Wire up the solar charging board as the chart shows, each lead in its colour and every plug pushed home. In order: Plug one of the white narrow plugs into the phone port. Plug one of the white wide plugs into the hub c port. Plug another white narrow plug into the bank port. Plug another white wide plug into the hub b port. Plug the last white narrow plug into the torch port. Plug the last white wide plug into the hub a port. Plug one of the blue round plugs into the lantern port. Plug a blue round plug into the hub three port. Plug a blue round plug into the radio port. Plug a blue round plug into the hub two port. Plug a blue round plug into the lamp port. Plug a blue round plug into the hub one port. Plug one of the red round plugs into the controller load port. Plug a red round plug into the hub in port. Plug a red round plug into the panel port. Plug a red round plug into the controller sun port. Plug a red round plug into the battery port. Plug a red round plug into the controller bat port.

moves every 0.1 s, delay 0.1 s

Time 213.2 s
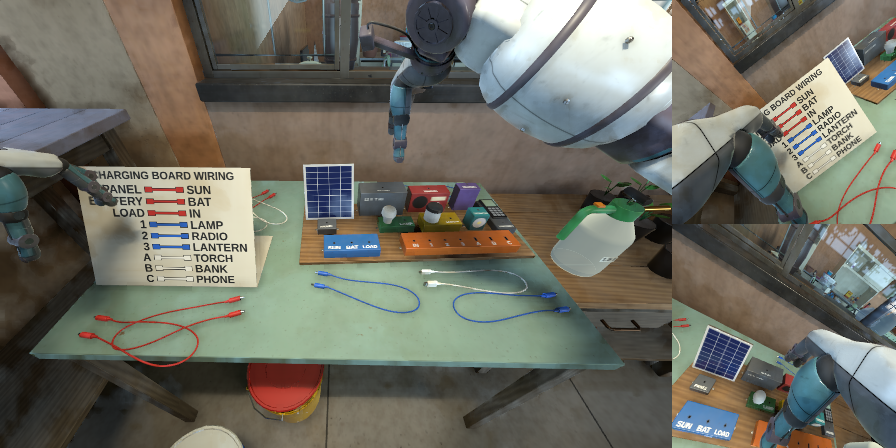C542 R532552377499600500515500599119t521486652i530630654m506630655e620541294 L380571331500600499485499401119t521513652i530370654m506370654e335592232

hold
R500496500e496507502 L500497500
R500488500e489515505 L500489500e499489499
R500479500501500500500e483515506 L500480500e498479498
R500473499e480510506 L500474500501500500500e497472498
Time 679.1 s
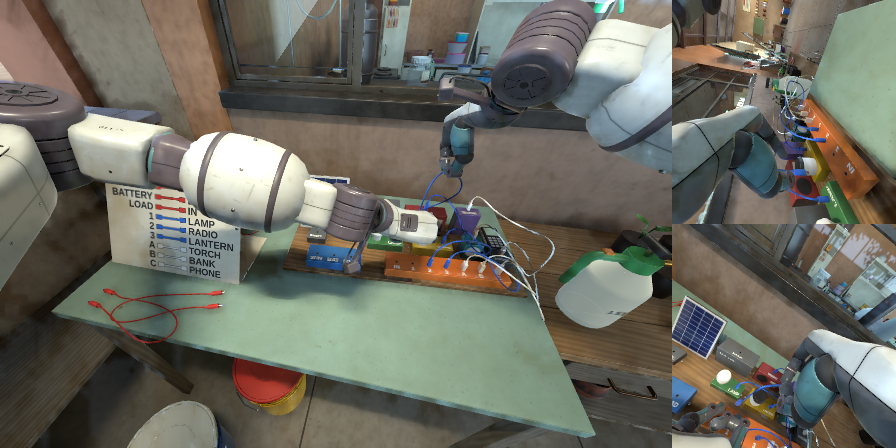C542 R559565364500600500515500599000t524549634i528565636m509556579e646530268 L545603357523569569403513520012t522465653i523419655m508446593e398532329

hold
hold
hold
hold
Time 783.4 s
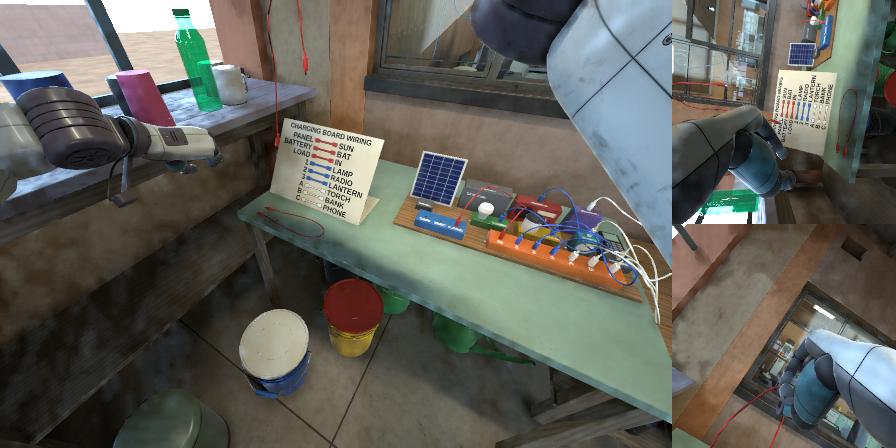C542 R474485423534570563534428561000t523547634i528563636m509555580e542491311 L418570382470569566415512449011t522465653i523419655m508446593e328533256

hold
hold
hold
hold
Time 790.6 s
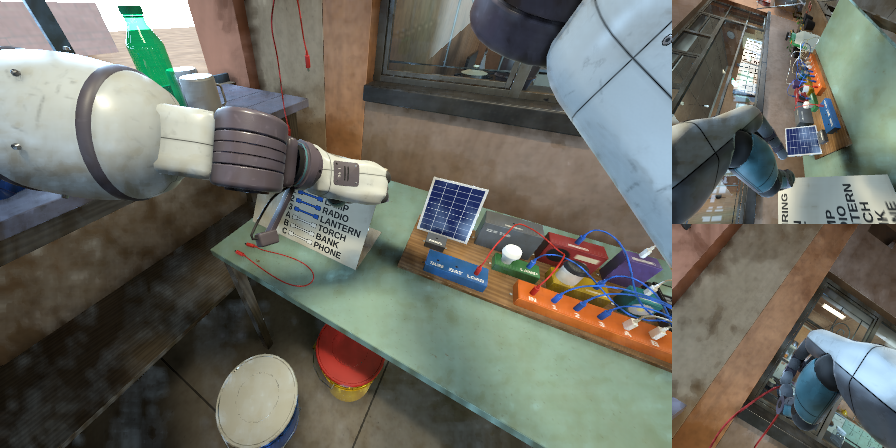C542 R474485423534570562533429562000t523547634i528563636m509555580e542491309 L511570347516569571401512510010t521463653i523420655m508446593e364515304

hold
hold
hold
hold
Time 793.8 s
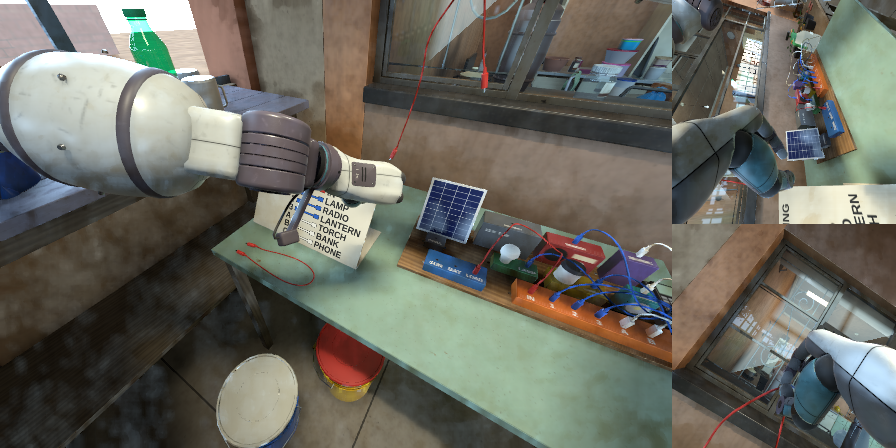C542 R560489391534569563533428561000t523547634i528563636m509555580e628500280 L519571349516569571401512511011t521464653i523419655m508446593e372515312

R533522488 L548509511500501500500
R529523488 L549509511500502500500e548505527
R526523490 L550509511e548504524
R521523492e515513484 L550509512e548506522
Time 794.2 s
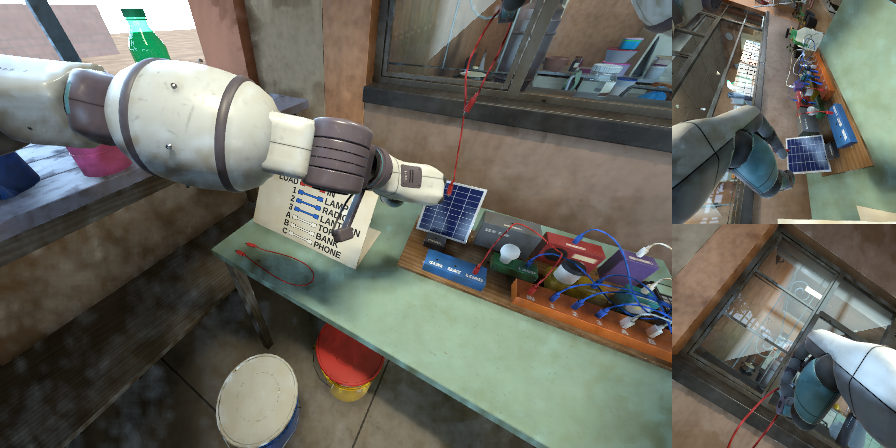C542 R574499385534569563533428561000t523547634i528563636m509555580e639507269 L539575353517569570401512512011t521464653i523419655m508446593e392517324

R516523495e512512488 L549511513501501500500e547509518
R510516496e509506490 L546509518501502499500e544509516
R507521497e506509494 L542517520e540514513
R505514498 L533518525e534513510
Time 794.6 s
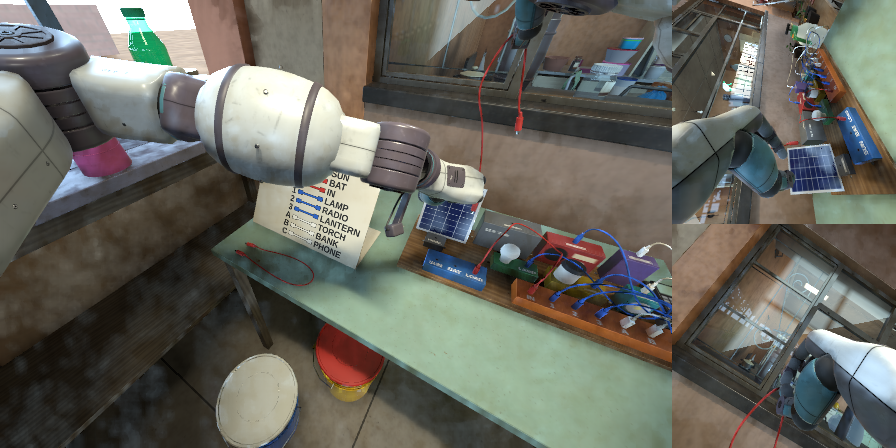C542 R581508382535569563533428561000t523547634i528563636m509555580e646513263 L561580360518569570402512514011t521464653i523419655m508446593e416520333

R504512499 L525519527
R502507499 L515519528
L509516527
L505515523500501499500
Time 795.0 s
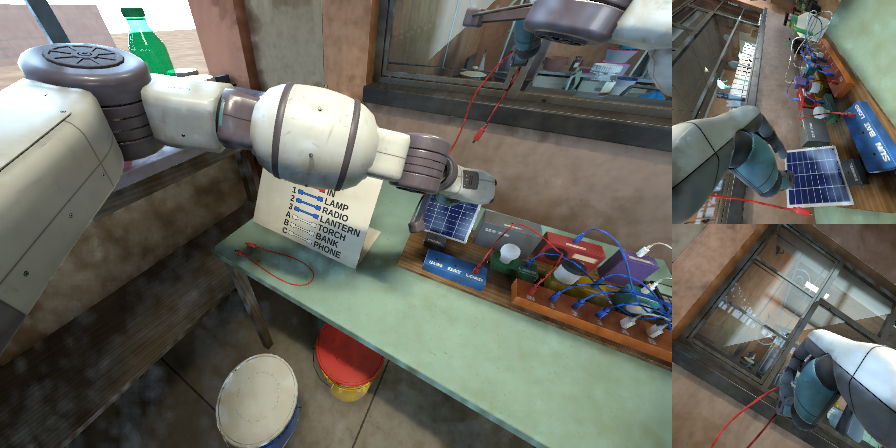C542 R583512382534569563533428561000t523547634i528563636m509555580e647515262 L571586369519569570402512514011t521464653i523419655m508446593e424524335

R500500500 L503513518
L501507511
hold
L500500500
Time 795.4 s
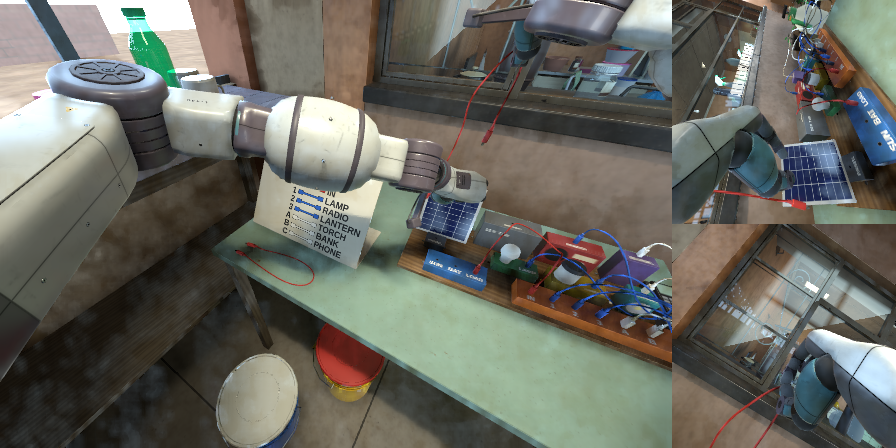C542 R583512382535570563533428561000t523547634i528563636m509555580e647515262 L573591376520569570402513515011t521464653i523419655m508446593e426528335

hold
hold
L500500500
hold
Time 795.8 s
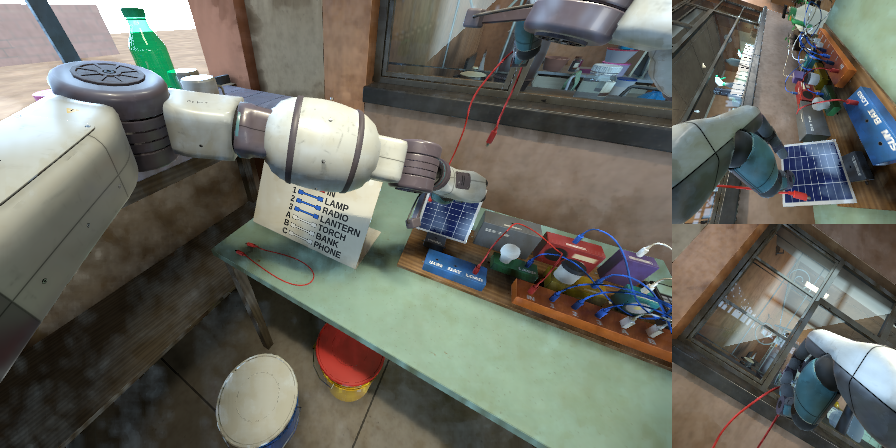C542 R583512382535569563533428561000t523547634i528563636m509555580e647515262 L573591376520569570402513515011t521464653i523419655m508446593e426528335

hold
hold
hold
hold
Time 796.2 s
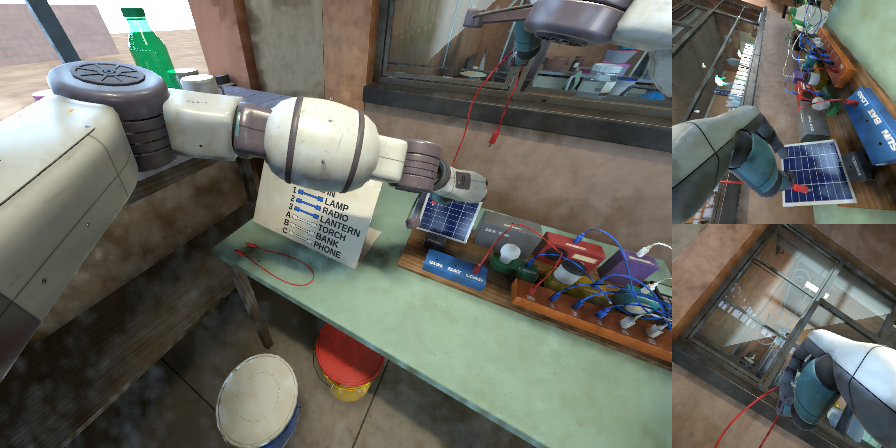C542 R583512382535570563533428561000t523547634i528563636m509555580e647515262 L573591376520569570402513515011t521464653i523419655m508446593e426528335

hold
hold
hold
hold
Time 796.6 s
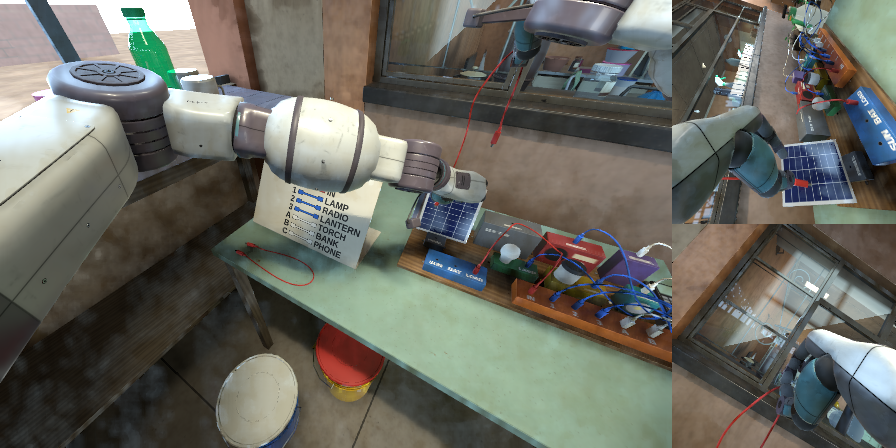C542 R583512382535570563533428561000t523547634i528563636m509555580e647515262 L573591376520569570402513515011t521464653i523419655m508446593e426528335

hold
hold
hold
hold
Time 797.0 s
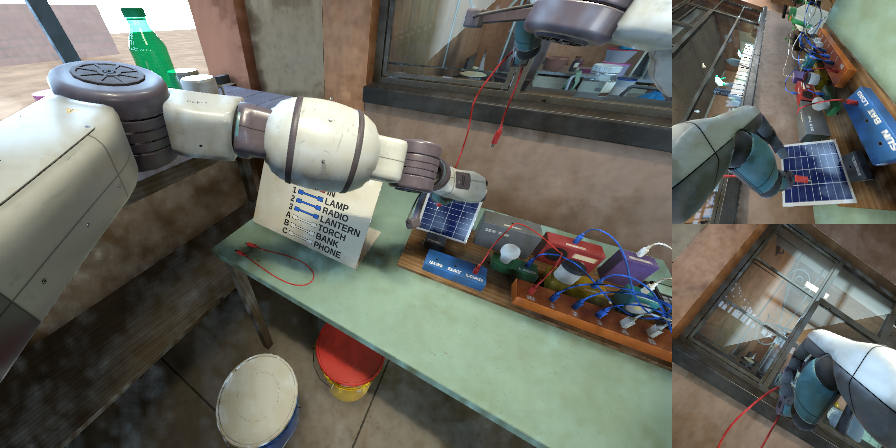C542 R583512382535570563533428561000t523547634i528563636m509555580e647515262 L573591376520569570402513515011t521464653i523419655m508446593e426528335

hold
hold
hold
hold
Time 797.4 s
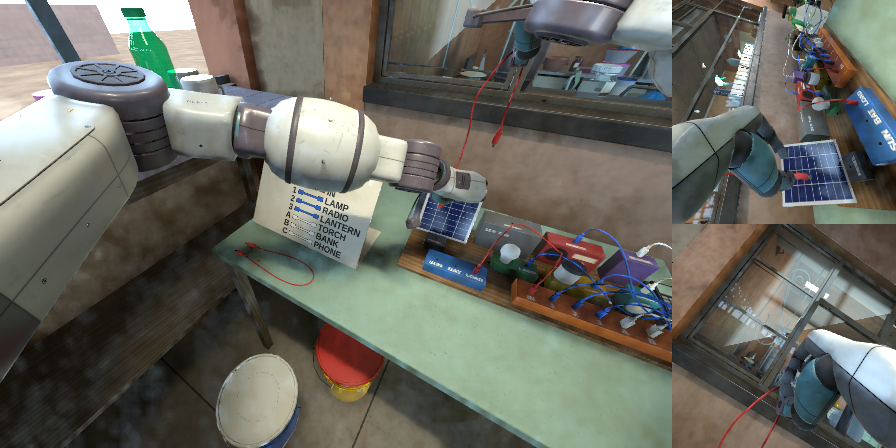C542 R583512382535570563533428561000t523547634i528563636m509555580e647515262 L573591376520569570402513515011t521464653i523419655m508446593e426528335

hold
hold
hold
hold
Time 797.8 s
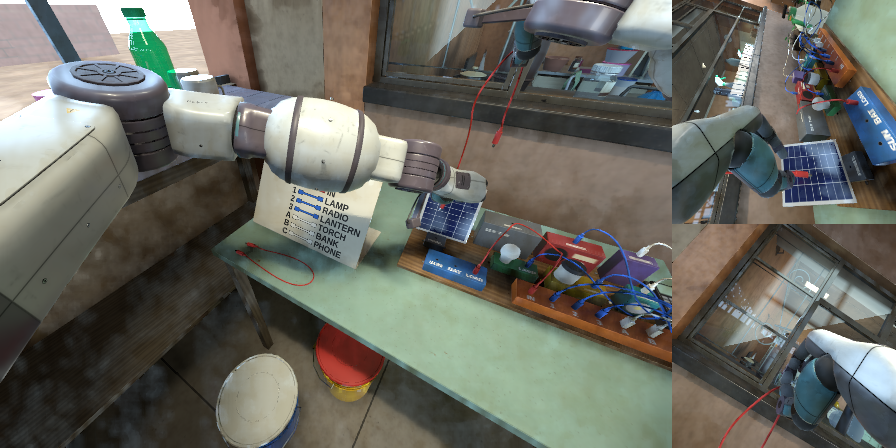C542 R583512382535570563533428561000t523547634i528563636m509555580e647515262 L573591376520569570402513515011t521464653i523419655m508446593e426528335

hold
hold
hold
hold
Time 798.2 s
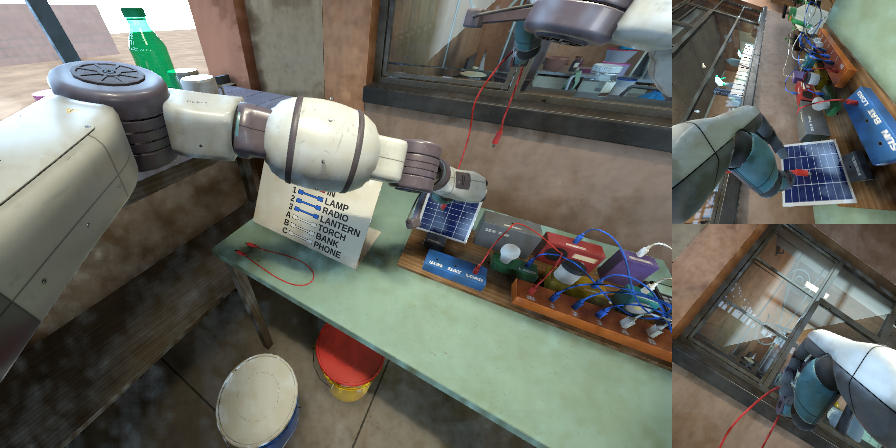C542 R583512382535570563533428561000t523547634i528563636m509555580e647515262 L573591376520569570402513515011t521464653i523419655m508446593e426528335

hold
hold
hold
hold
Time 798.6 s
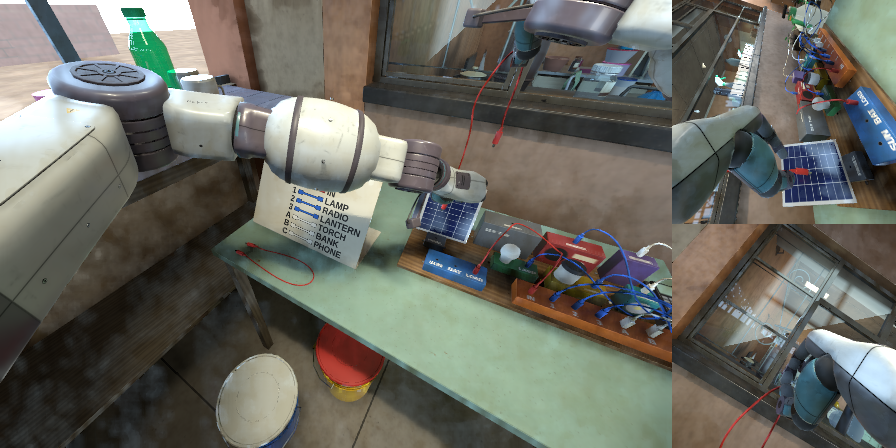C542 R583512382535570563533428561000t523547634i528563636m509555580e647515262 L573591376520569570402513515011t521464653i523419655m508446593e426528335

hold
hold
L504502505500500502500
L509505509500500505500
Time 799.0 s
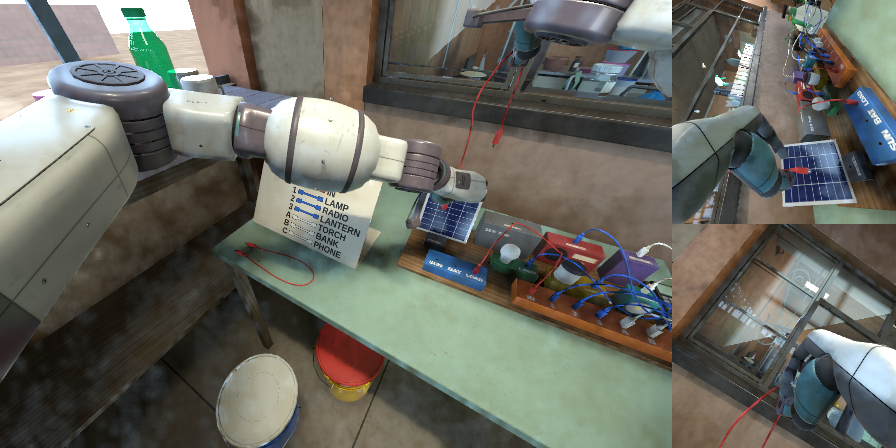C542 R583512382535570563533428561000t523547634i528563636m509555580e647515262 L573591376520569570402513515011t521464653i523419655m508446593e426528335

L511507512500500506500
L509509513500500506500
L505510512500500506500e520484500
L503509511500500505500
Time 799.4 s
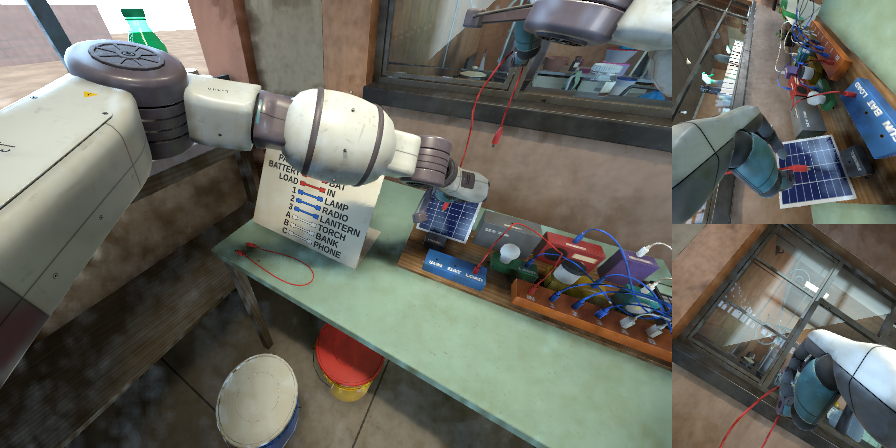C542 R583512382535570563533428561000t523547634i528563636m509555580e647515262 L576595381514570570401505515011t521464653i523419655m508446593e434523336

L502507508500500504500
L501505506500500503500
hold
hold
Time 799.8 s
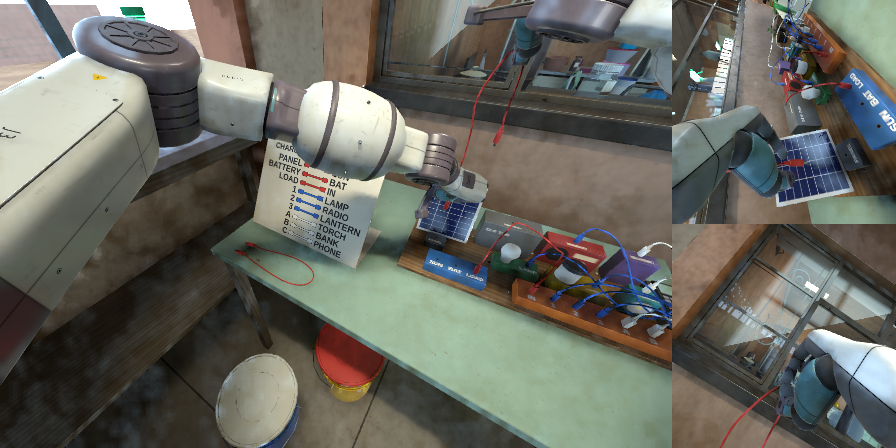C542 R583512382535570563533428561000t523547634i528563636m509555580e647515262 L577597384510570570401499515011t521464653i523419655m508446593e440518335

hold
hold
hold
L501501500t500497500i500505500
L502501499t500495500i500506500
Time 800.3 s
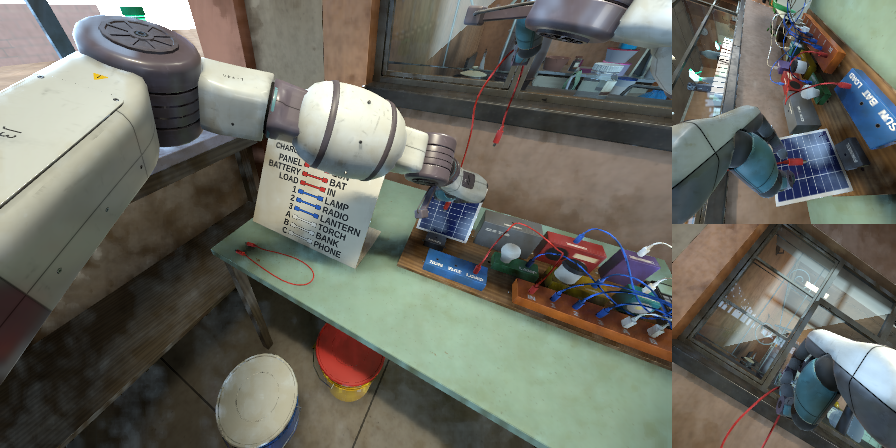C542 R583512382535570563533428561000t523547634i528563636m509555580e647515262 L577597384510571570401499515011t521464653i523419655m508446593e440518335

Li501507500
Lt500496500i501507500
Lt500496500
Lt500496500
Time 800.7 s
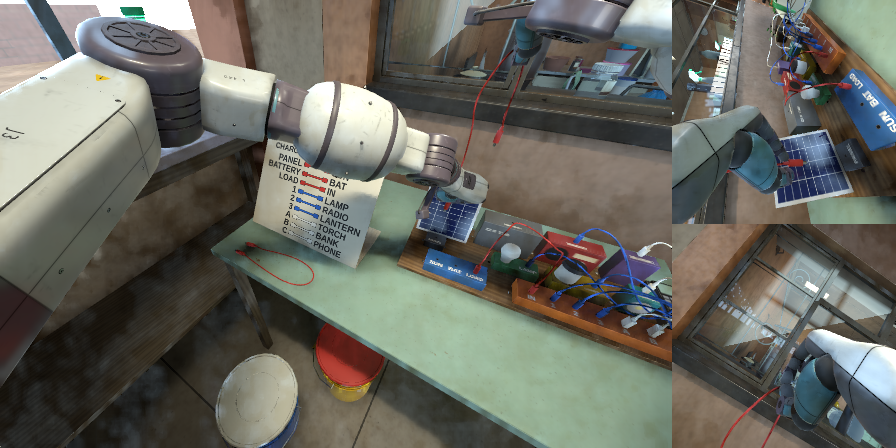C542 R583512382535570563533428561000t523547634i528563636m509555580e647515262 L578597384510571570401499515001t521459653i524428655m508446593e440518335

Lt500499500i500502499
Lt500497499i500505498m500500499
Lt500498500i500499500m500500501
Lt500499500i500499500
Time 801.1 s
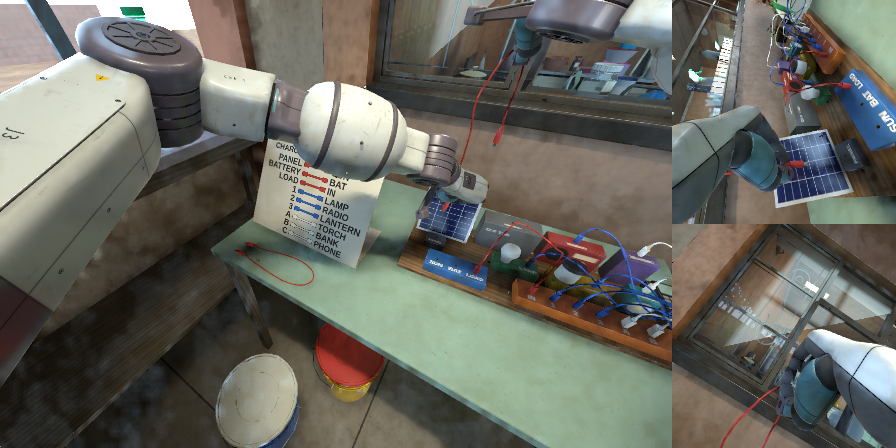C542 R583512382535570563533428561000t523547634i528563636m509555580e647515262 L578597384510571570401499515000t522456653i525432654m508446592e440518335

Lt500497499i500503499m500500499
Lt500497499m500501496
hold
Lm500500496
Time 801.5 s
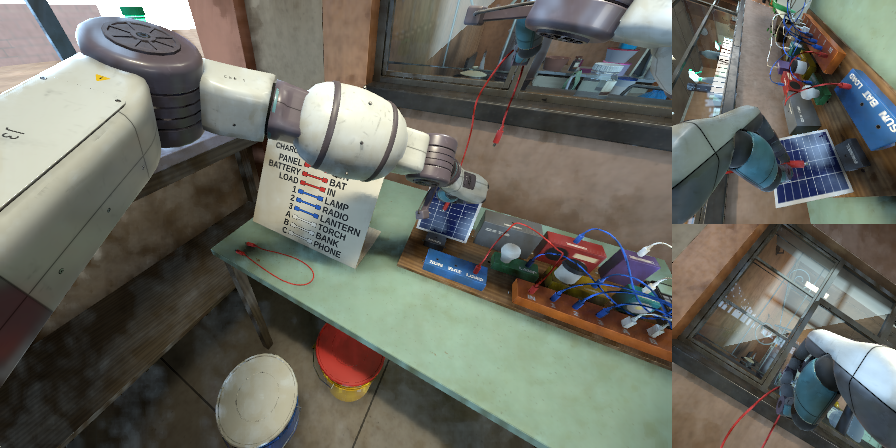C542 R583512382535570563533428561000t523547634i528563636m509555580e647515262 L578597384510571570401499515000t521455653i525432654m508446591e440518335

Lm500500496
hold
Lm500500497
Lt500497499m500499497
hold
